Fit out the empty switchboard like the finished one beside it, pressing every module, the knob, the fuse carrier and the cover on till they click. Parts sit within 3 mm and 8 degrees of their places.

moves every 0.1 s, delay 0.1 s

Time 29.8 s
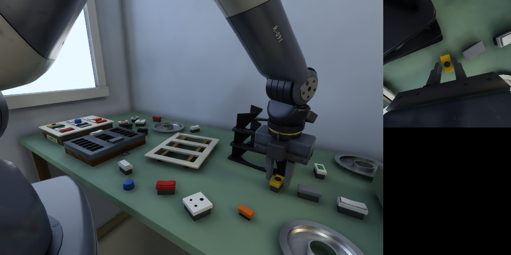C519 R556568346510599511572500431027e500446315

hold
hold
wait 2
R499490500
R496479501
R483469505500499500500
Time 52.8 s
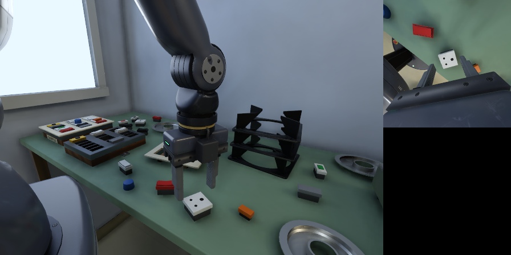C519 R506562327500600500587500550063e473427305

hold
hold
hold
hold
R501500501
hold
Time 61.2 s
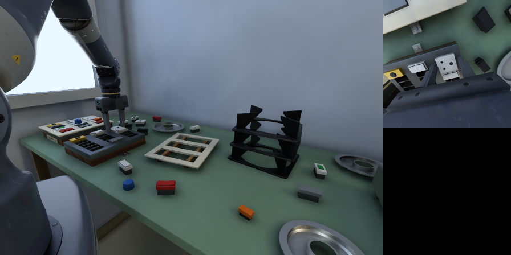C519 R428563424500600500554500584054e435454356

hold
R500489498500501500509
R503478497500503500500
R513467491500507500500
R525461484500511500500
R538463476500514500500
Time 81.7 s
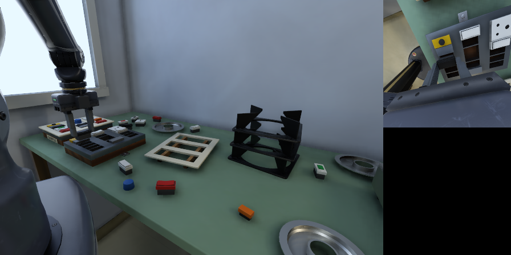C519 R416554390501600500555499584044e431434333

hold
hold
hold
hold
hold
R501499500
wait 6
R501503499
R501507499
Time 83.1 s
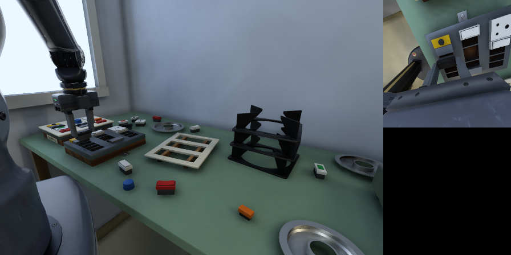C519 R416554390501600500555499584044e431434333

R501509499
R500508499
R500509499
R500510499
R501512500
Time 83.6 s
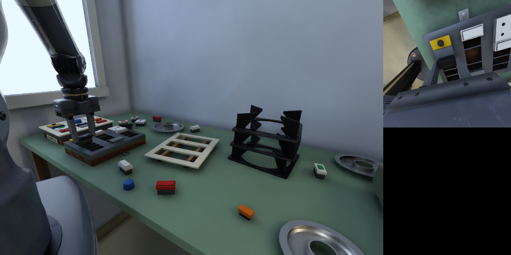C519 R416559390501600500555499584044e430436336

R501514500
R501517500
R501519500
R501516500
hold
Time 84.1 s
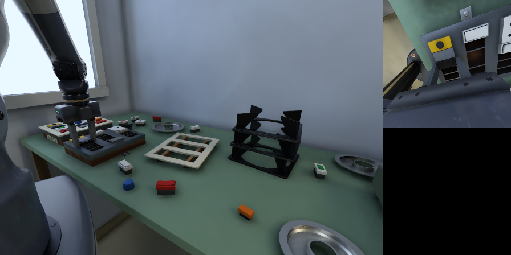C519 R416563390501600500555500584044e429438339

hold
R501508500
R501500500
R501499499
hold
R501498500
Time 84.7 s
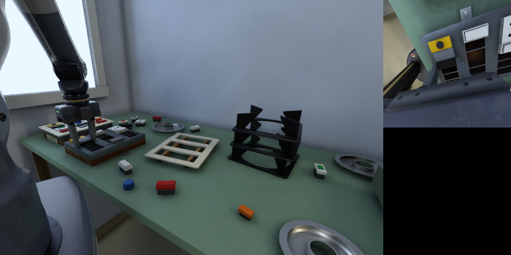C519 R416563390501600500555500584044e430438338

hold
hold
R501498500500500500510
hold
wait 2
R500500499
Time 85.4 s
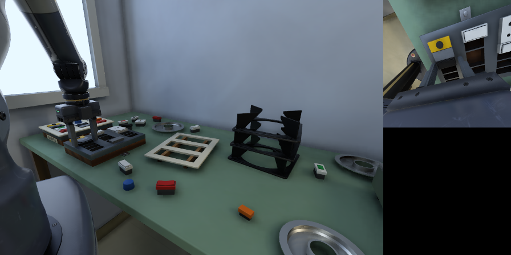C519 R416563390501600500555500584054e430438338

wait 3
R501490499500500500509
R503478499
R512465497500499500500
R524458495
R538458492500499500500
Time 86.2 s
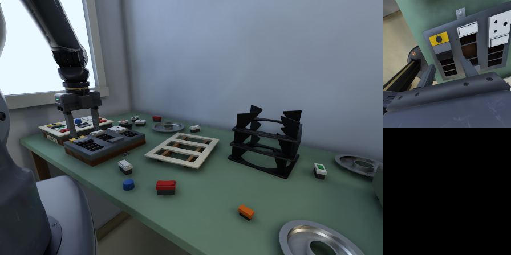C519 R420552390501600500554500584063e432434332

R548464491500498500500
R555469490500498500500
R558475489
R560479489500499500500
R560482490500498499500
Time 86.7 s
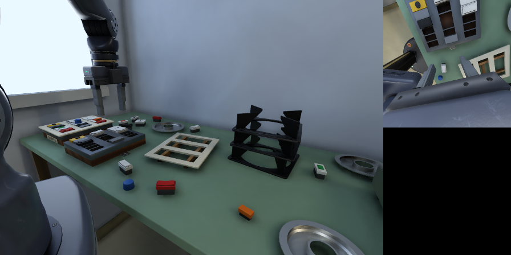C519 R447534385500600500552500585063e444426317

R561485490500498499500
R562487489500498499500
R562489489
R562490489500499499500
R563491489500498499500
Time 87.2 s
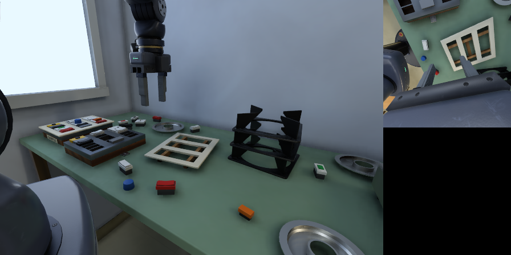C519 R480526379500600500549500587063e453424311

R564493489
R563494489500498500500
R563495489
R564496489500499499500
R563497489499498499500
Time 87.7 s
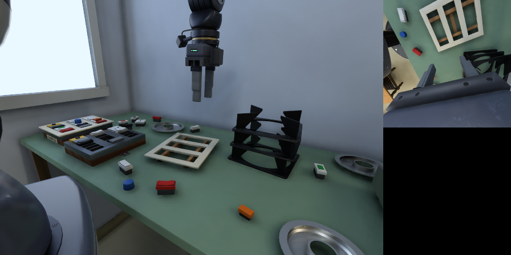C519 R514523373499600501547500588063e465427313

R563497489499498499500
R564498489500499499500
R564499489500499499500
R563500489500498499500
R563500489
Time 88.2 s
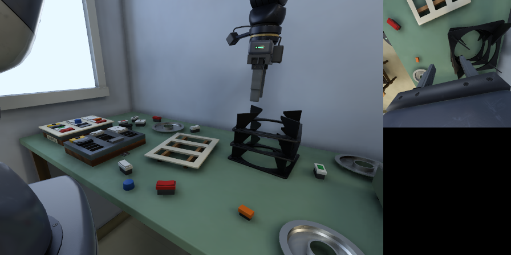C519 R549522368500600500544500590063e483435317

R561501489500499499500
R561503489500498499500
R562506489
R556514490501499500500
R547524492501499499500
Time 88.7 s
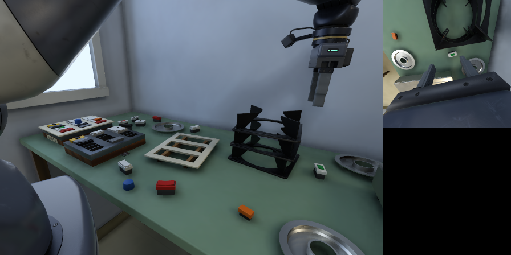C519 R583524362500600500541500591063e506455321

R528540495500499499500
R509554498
R500560500
R499556500
R499545500
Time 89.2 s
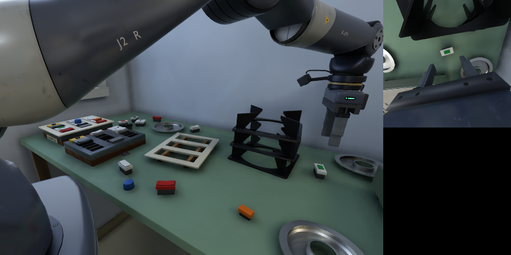C519 R593550360500600500540500592063e518473323

R499531500
R499516500
hold
hold
hold
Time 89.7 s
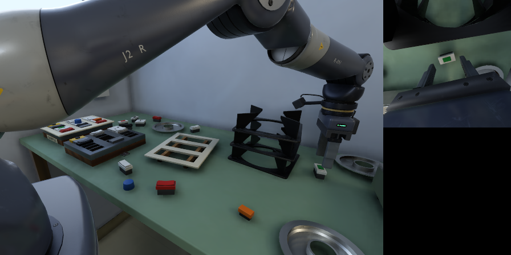C519 R592562360500600500540500592063e520478324

hold
hold
hold
R499499499
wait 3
R499503499
R499508499
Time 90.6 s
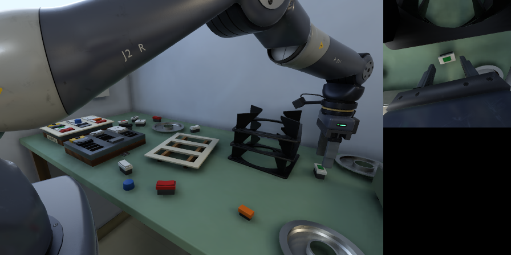C519 R592562360500600500540500592063e519478324

R500510499
R500510499
R499509499
R499509499
R499506500
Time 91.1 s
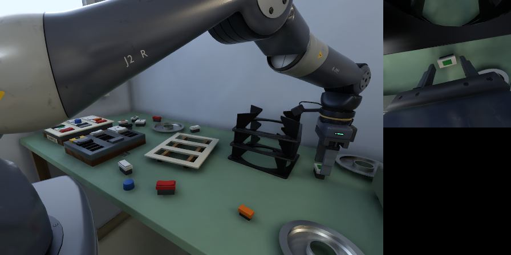C519 R592568360500600500540500592063e520480324

hold
hold
hold
R500499499500500500469
hold
hold
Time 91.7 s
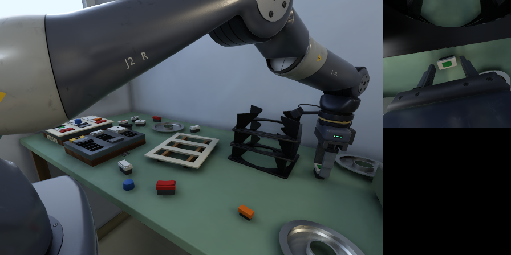C519 R592569360500600500540500592060e521481324

hold
hold
hold
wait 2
R499486499
R499472499
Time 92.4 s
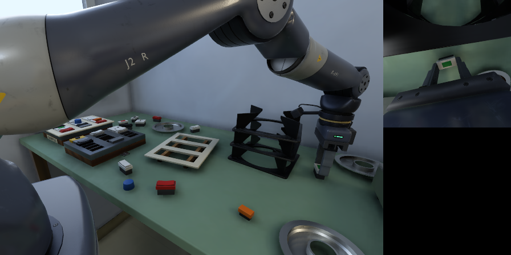C519 R592569360500600500540500592044e521481324

R499455499
R499445499
R498438500
R493438500
R476445503500501500500
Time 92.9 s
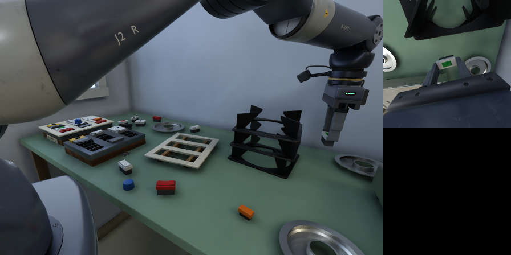C519 R592541360500600500540500592044e517472323

R457456505500502500500
R445468508
R440477509500501501500
R438485509500502501500
R435488509
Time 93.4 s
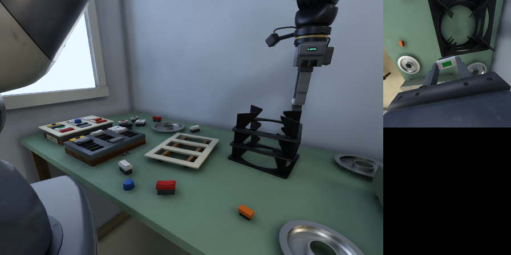C519 R567522364501600500543500590044e499447320

R435491509500502500500
R436493509
R435495509500501501500
R434497509500502501500
R436499509
